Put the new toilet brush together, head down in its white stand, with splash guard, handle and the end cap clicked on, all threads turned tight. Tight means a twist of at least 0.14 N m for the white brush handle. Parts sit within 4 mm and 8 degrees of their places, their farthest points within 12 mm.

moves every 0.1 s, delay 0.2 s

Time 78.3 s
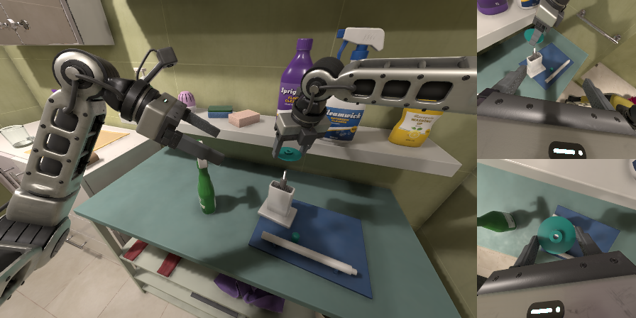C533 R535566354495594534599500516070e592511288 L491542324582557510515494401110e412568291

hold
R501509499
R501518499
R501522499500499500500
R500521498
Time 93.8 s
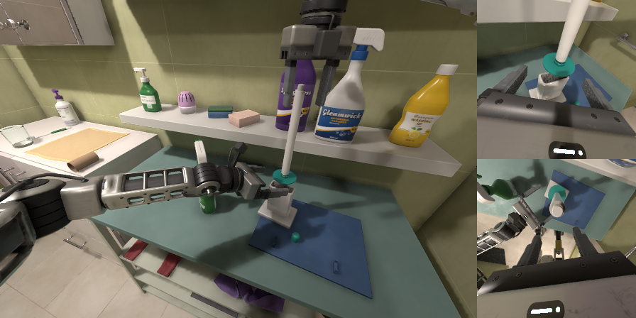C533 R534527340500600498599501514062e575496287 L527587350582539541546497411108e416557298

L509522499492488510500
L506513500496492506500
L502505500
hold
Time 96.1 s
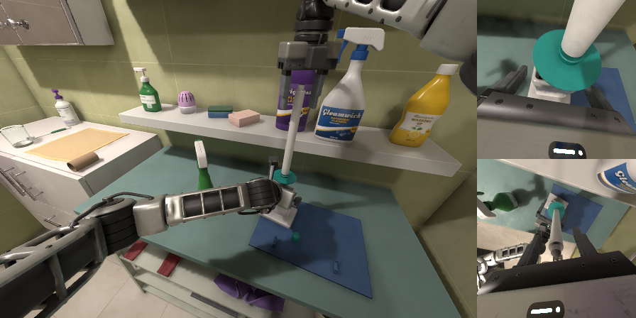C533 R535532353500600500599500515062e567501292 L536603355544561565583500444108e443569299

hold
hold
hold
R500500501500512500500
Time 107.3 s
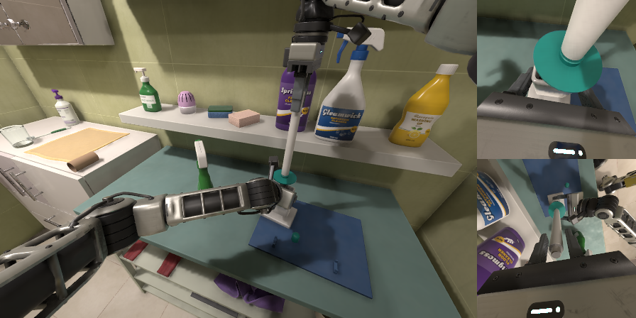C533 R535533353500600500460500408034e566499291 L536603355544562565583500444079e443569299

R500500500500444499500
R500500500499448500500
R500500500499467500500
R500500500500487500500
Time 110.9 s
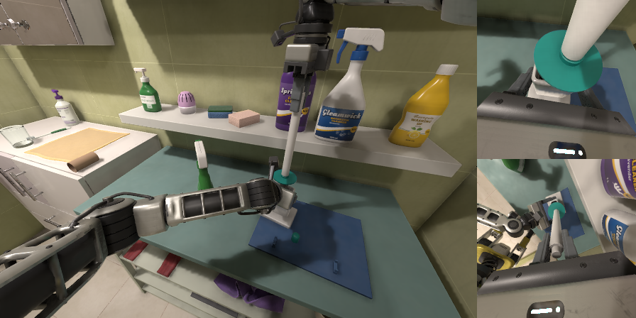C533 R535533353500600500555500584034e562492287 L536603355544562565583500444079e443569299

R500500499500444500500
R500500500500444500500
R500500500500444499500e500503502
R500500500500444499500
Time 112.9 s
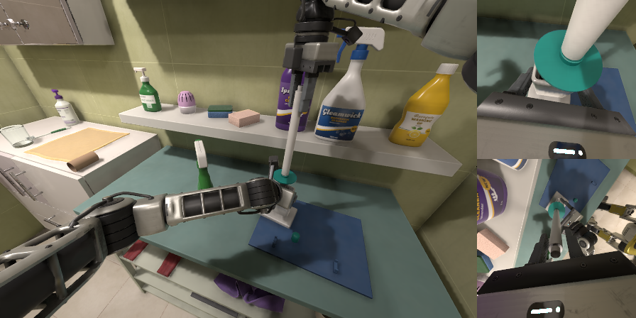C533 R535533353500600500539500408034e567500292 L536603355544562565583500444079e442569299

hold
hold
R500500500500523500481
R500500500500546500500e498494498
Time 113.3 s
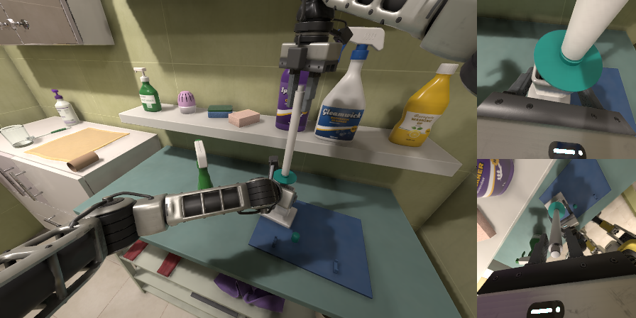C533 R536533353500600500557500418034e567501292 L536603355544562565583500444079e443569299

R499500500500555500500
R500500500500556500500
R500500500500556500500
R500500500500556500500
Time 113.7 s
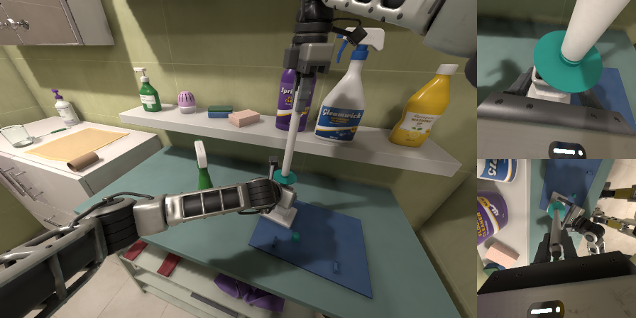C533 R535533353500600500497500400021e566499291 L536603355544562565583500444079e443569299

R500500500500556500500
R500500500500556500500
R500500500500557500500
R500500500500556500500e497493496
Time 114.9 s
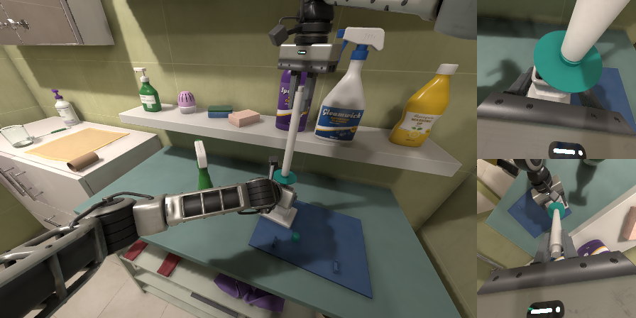C533 R535533353499600500440500580021e564495289 L536603355544562565583500444079e443569299

R500500500500558500500
R500500500500559500500e495494496
R500500501500558500504
R501500501500554500500
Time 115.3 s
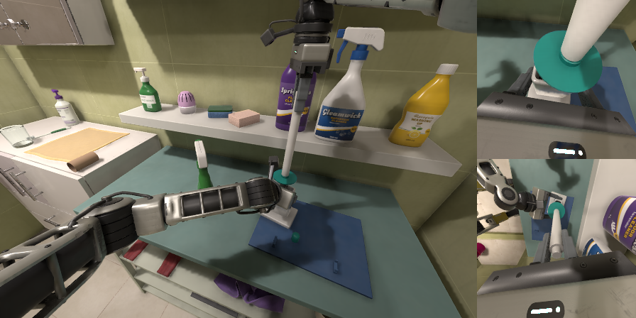C533 R535533353500600500518500598022e563494288 L536603355545562564582500442079e442569299

R500501500501535500500
R500500500501515500500
hold
hold
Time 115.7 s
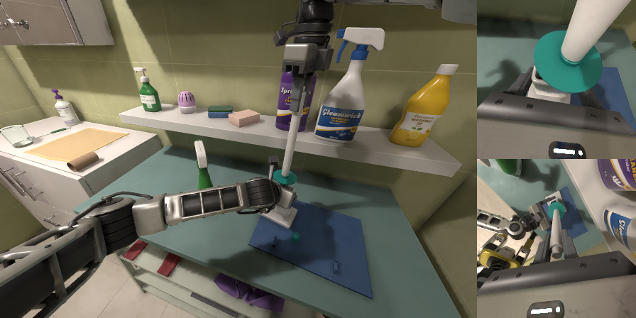C533 R535533353500600500570500571021e561492287 L536603355545561565582500443079e442569299

R500500500500501500504
hold
hold
R500500500500501500534 L500500500500498500528
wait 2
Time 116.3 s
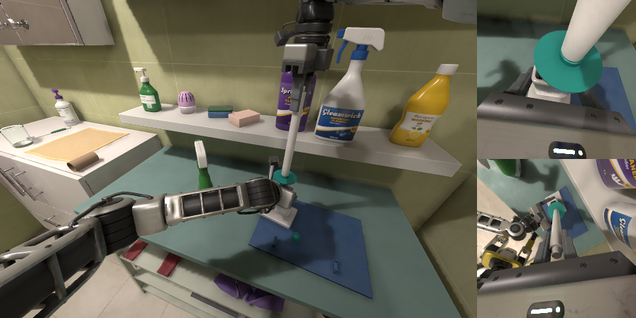C533 R535533353500600500571500570026e561492287 L536603355545562565582500443080e442569299

hold
hold
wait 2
R505497496502495499500 L494492491499501500500e490495502
R511494491503490498500 L489486480499501501500e483493502
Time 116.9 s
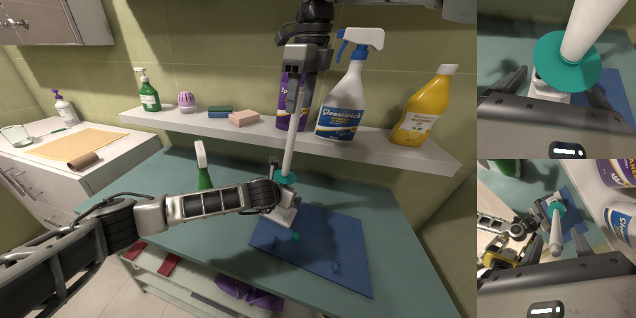C533 R535533353500600500572500570055e561492287 L536603355544562566583500444107e443569299

R515491487504486498500 L490496471496502504500
R515491486505484498500 L497514465492505507500
R516492486506484498500 L505525464491507508500
R517491484506484498500 L510527465491508508500
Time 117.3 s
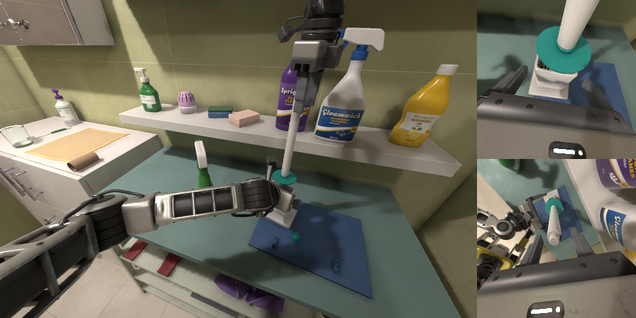C533 R539531350502600504562496578055e568487283 L533601348544564563582500443107e438568300

R517491483506484498500e531495480 L513524467491508507500
R516492483506484498500e532498480 L513521471492508506500
R515493482507484498500 L511518474494507505500
R514493481507484498500 L508514479495506504500
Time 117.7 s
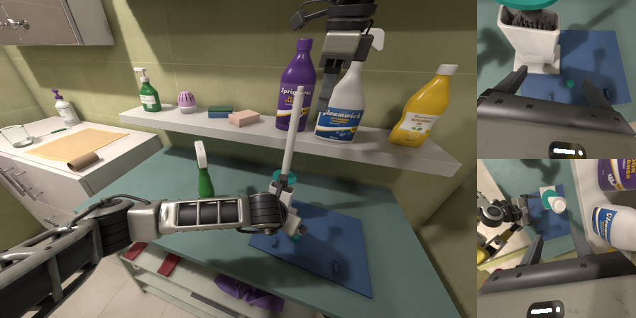C533 R546527343503599514542486590055e580483274 L536611333542576549575501434107e442570299

R514495480507485498500e531505478 L505508487
R513496481507485498500e533511481 L502503496
R512497481508485498500e531513480
R511498481508485498500e529515481
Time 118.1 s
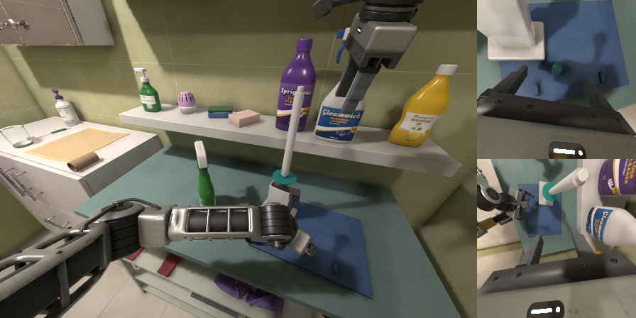C533 R553525335501597525519475595055e594483264 L540617324541582540569500428107e446571298

R509499482507486498500e527518485
R507500485506488499500
R505501488506490499500
R503501490505492499500
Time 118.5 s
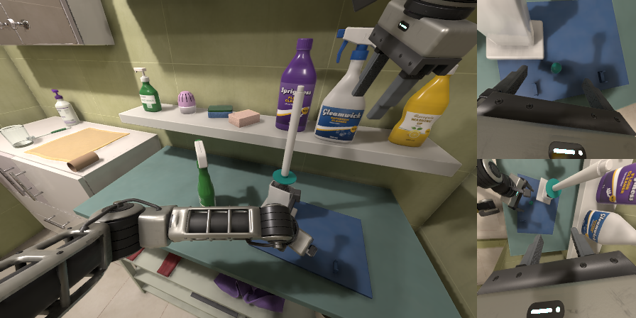C533 R557523327497593536497464593055e607489256 L540617324541582540569500428107e445572298

R502501494502495499500
hold
R500500500500500500500
hold
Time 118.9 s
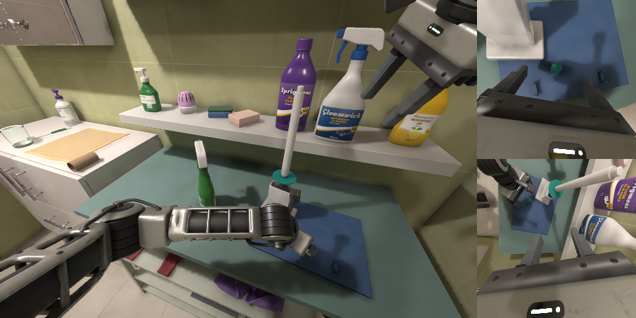C533 R559524323493591542486458589055e612494252 L540617324541582540569500428107e445572298

L500500500500500500460
L500500500500500500460
L500500500500500500460
L500500500500500500467
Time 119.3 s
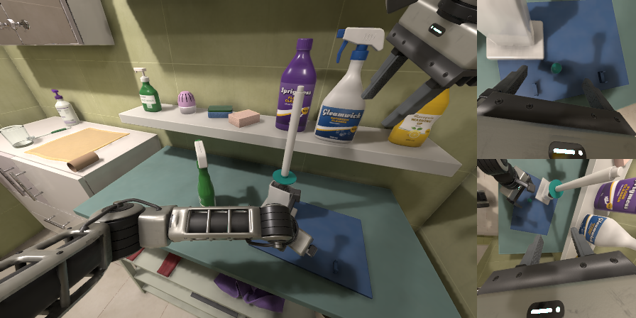C533 R559524323493591542485458589055e612494251 L540617324541582540569500428107e445572298

hold
hold
hold
hold
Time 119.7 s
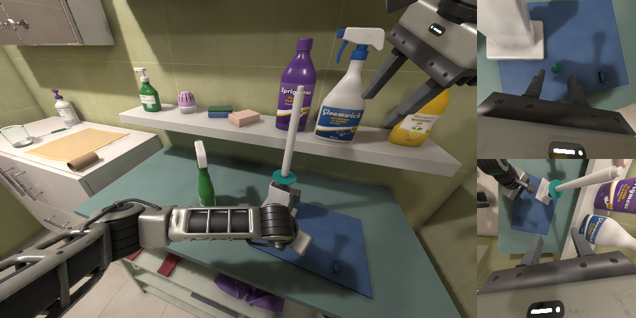C533 R559524323493591542486458589055e612494251 L540617324541582540569500428044e446572298

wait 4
L505510505
L510520510
L511522510
L508516508
L504509505
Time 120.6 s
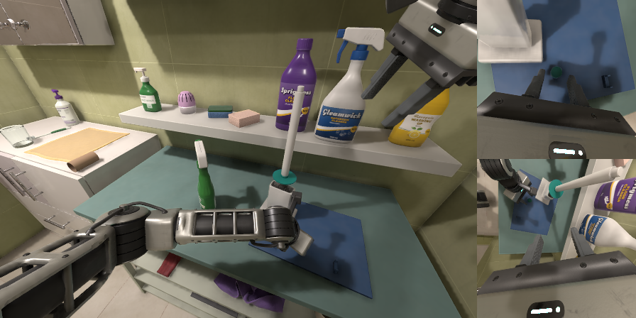C533 R559524323493591542486458589055e612494251 L544623327541582540569500428044e449573297

hold
hold
hold
hold
L499500500500500500460
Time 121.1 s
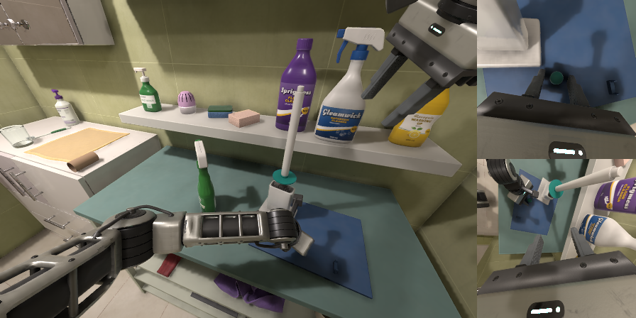C533 R559524323493591542486458589055e612494251 L545626328541582540569500428044e451574296

L500500500500500500460
L500500500500500500477
hold
hold
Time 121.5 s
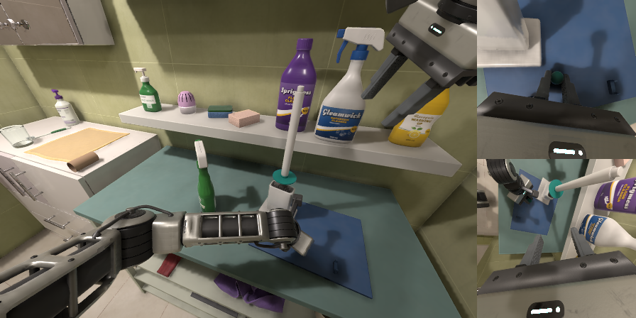C533 R559524323493591542486458589055e612494251 L545626328541582540569500428021e451574296

hold
L501484503
L501466505499500500500
L501454507e500474513
L500450508499500501500e501472513
L498448508e501472512
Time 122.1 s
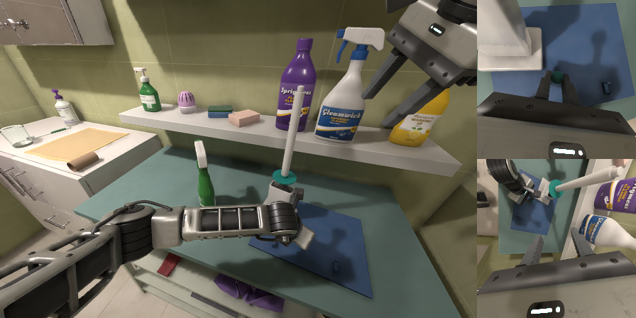C533 R559524323493591542486458589055e612494251 L545619329541582539569500428021e450571298

L497448507499499501500
L496448507
L495448506500499501500
L493448506501498501500
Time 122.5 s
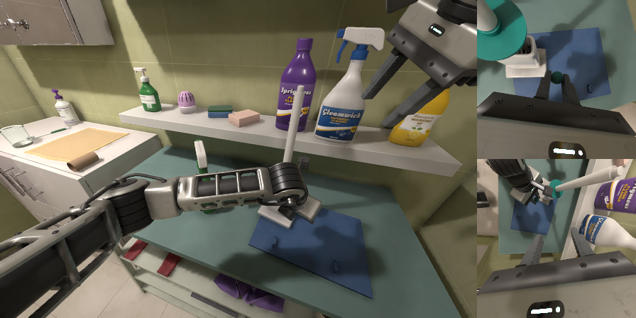C533 R559524323493591542486458589055e612494251 L544597333540583539570499428021e451559303

L493448506501498501500
L492448506500498501500
L491448505500497501500
L490449505
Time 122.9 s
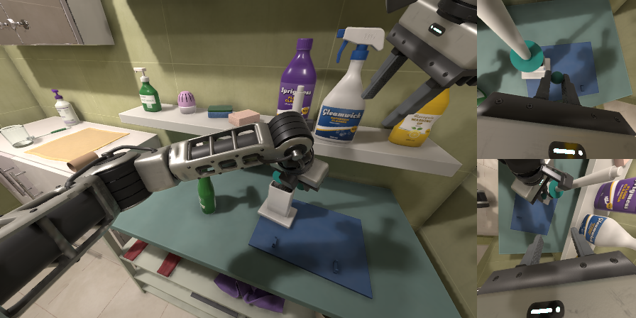C533 R559524323493591542486458589055e612494251 L541574335538583540571501430021e451547306

L490449505500497500500
L490449506500497500500
L491448507500497500500
L491449508500497500500
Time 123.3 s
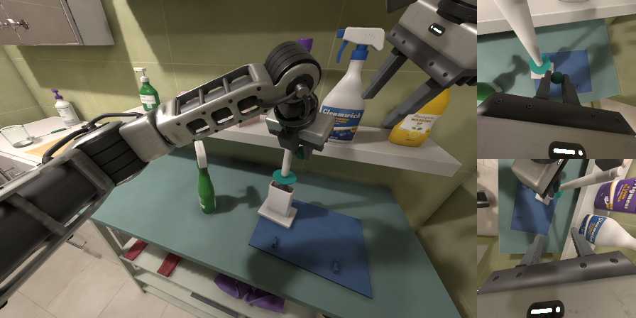C533 R559524323493591542486458589055e612494251 L537552337536584541574501433021e451534307

L491450510500497500500
L493454512501497499500
L495460515501497498500
L499469519501497498500
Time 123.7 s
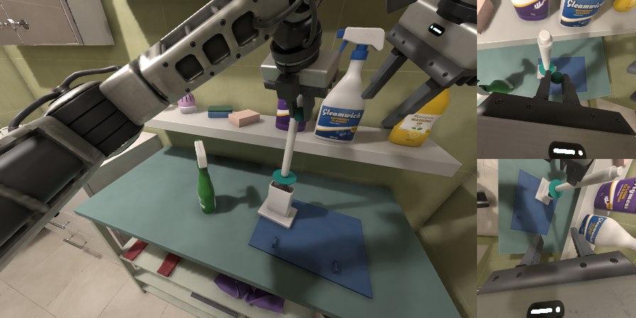C533 R559524323493591542486458589055e612494251 L533530341534584543577501436021e453521305

L502478520501497499500
L502489513501498499500
hold
hold
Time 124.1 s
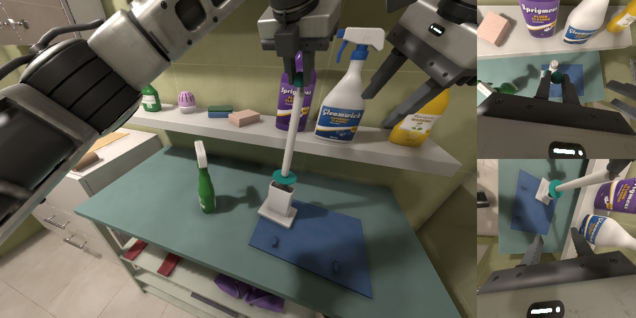C533 R559524323493591542486458589055e612494251 L532516348534583545580500439021e458511301

L500500500
hold
hold
hold
L504501506
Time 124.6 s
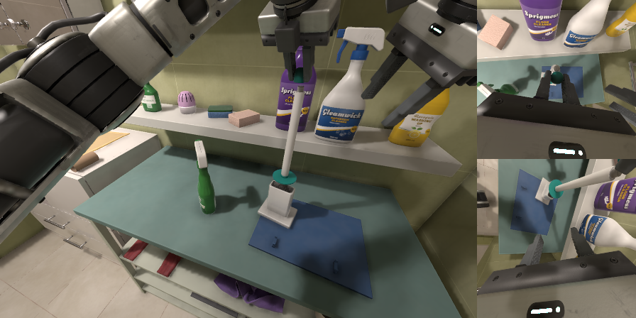C533 R559524323493591542486458589055e612494251 L532515349534582545580500440021e459511301

L507503512501500500500
L508504512
L506503510
L504502505
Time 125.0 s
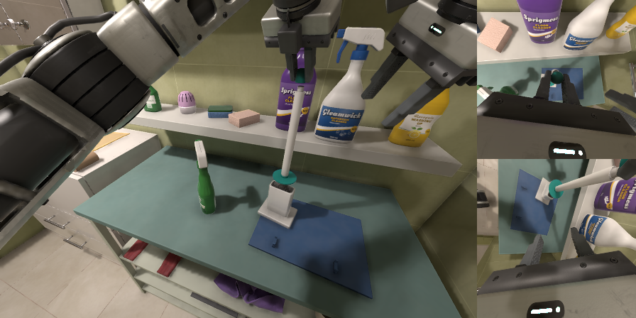C533 R559524323493591542486458589055e612494251 L534516352534582546580500440021e461510301

L501503502
L500504500
L500506500
L500508500
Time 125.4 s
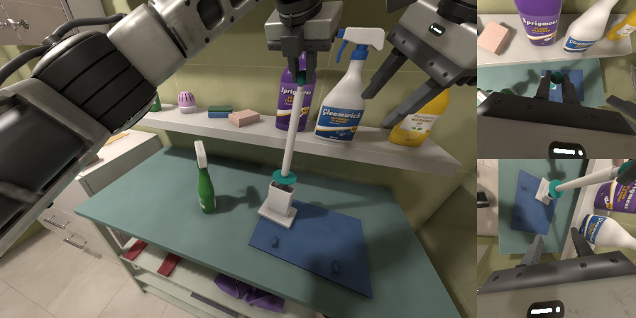C533 R559524323493591542486458589055e612494251 L536517354534582546580500440021e463511300

L500508500
L500505500
L500502500
hold
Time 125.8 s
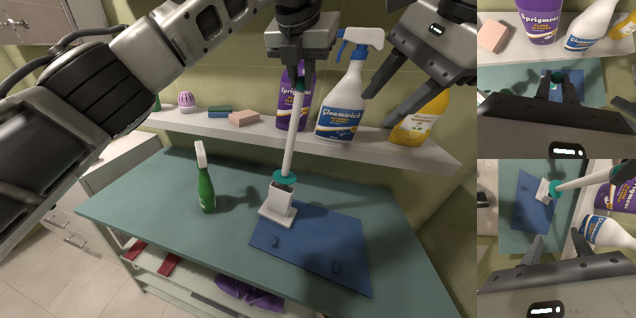C533 R559524323493591542486458589055e612494251 L536520354534582546580500440021e462513301

hold
L500504500499500501500
L500508500
L501511501498500502500
R500501501 L501514502497500502500
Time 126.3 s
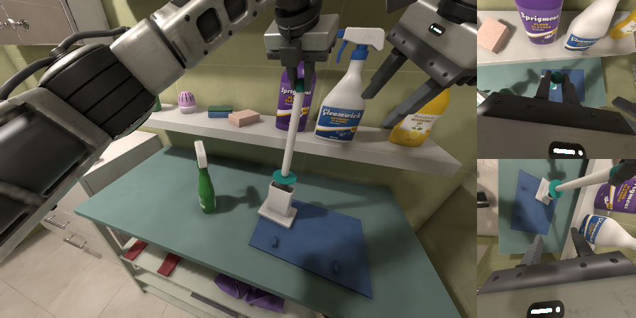C533 R559524323493591542486458589055e612494251 L536521354534582546580500440021e462513301

L501518502496500503500
L501522503496500503500
L502526503495500504500
L502529503494500504500
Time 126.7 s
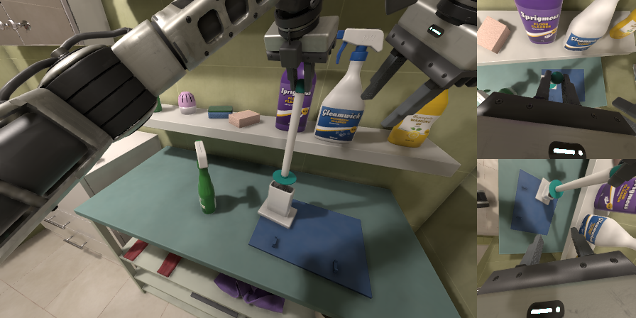C533 R559524323493590542486457589055e613494252 L536521355534582546580501440021e462513302

L502529503
L501529504
hold
hold
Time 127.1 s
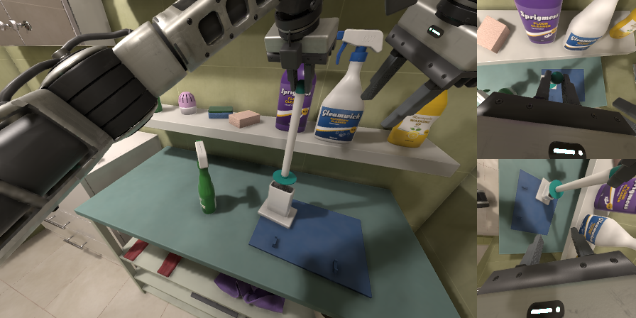C533 R559524323494590542485457589055e613494252 L536521355534582546580500440021e462513302

L502521503496500503500
L501514503497500502500
L501506502498500501500
L500499501500500500500
L500493501
L500489500
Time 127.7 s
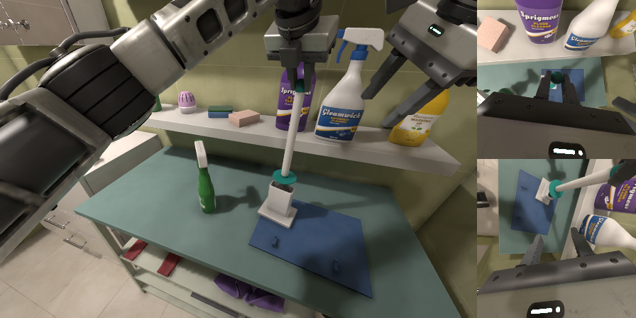C533 R559524323493591542486458589055e613494252 L536521354534582546580500440021e462513302

L501491499
hold
hold
hold
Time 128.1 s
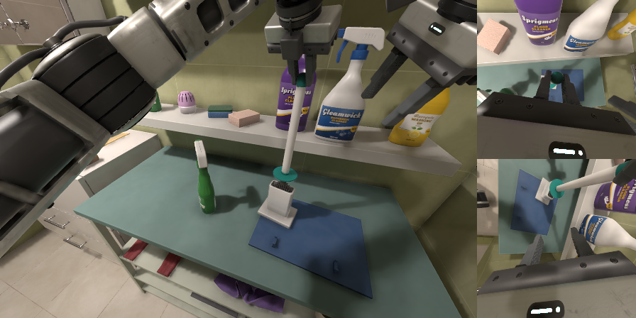C533 R559524323493591542486458589055e612494251 L536518354534582546580500440021e463511300

hold
L500504500e498507502
L500508500
L500508500
L499506500
